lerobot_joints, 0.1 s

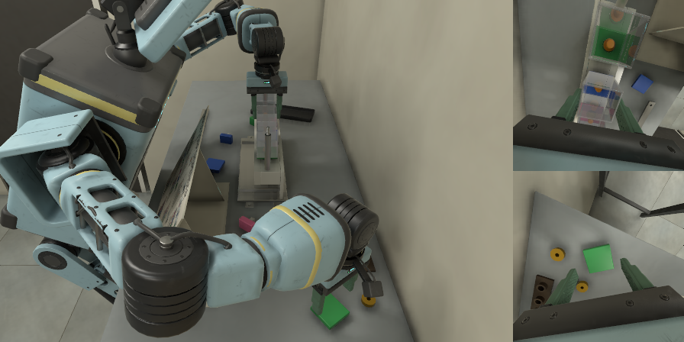R joints 129 54 -111 93 -84 77 -89, 540 -346 65, 0 0 -100, -81 -59 0, 78. L joints 138 44 -96 120 107 -89 -14, 417 170 194, 1 -1 -100, -100 -1 -1, 57. Torso joints 395. Base. Camera 389 -760 690, 0 80 -60, 100 0 0
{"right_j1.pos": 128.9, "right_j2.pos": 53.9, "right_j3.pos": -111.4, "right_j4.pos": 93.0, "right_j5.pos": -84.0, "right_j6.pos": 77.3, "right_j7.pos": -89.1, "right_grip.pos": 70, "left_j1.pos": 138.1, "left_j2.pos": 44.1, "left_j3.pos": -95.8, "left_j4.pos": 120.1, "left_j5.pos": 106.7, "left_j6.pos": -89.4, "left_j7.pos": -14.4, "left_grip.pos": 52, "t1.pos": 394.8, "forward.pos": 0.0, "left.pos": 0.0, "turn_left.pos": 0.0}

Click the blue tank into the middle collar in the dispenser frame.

{"right_j1.pos": 128.8, "right_j2.pos": 53.8, "right_j3.pos": -111.4, "right_j4.pos": 92.9, "right_j5.pos": -84.0, "right_j6.pos": 77.3, "right_j7.pos": -89.2, "right_grip.pos": 71, "left_j1.pos": 137.1, "left_j2.pos": 44.3, "left_j3.pos": -96.3, "left_j4.pos": 120.7, "left_j5.pos": 105.3, "left_j6.pos": -88.6, "left_j7.pos": -14.0, "left_grip.pos": 43, "t1.pos": 394.7, "forward.pos": -0.2, "left.pos": 0.2, "turn_left.pos": 0.0}
